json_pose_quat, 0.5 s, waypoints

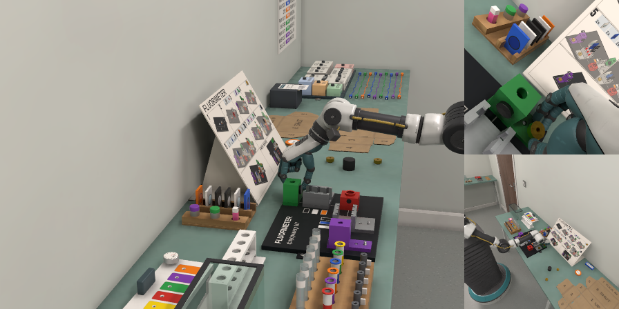R 581 -452 23, 0 0 -100, 100 4 0, 19, tips 15 29 124, 24 65 125, 6 62 125, -10 41 66, -21 39 59. Base. Camera 577 1108 670, 10 -94 -34, -99 -10 -3
{"arm": {"position": [0.581, -0.452, 0.023], "rotation": [0.000, 0.694, 0.720, -0.001], "gripper": 0.019, "thumb": [0.015, 0.029, 0.124], "index": [0.024, 0.065, 0.125], "middle": [0.006, 0.062, 0.125], "ring": [-0.010, 0.041, 0.066], "little": [-0.021, 0.039, 0.059]}, "base": [0.000, 0.000, 0.000]}

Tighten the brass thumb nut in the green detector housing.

{"arm": {"position": [0.581, -0.452, 0.024], "rotation": [0.002, 0.804, 0.594, 0.001], "gripper": 0.001, "thumb": [0.018, 0.052, 0.116], "index": [0.022, 0.053, 0.121], "middle": [0.005, 0.050, 0.120], "ring": [-0.010, 0.040, 0.060], "little": [-0.020, 0.041, 0.055]}}
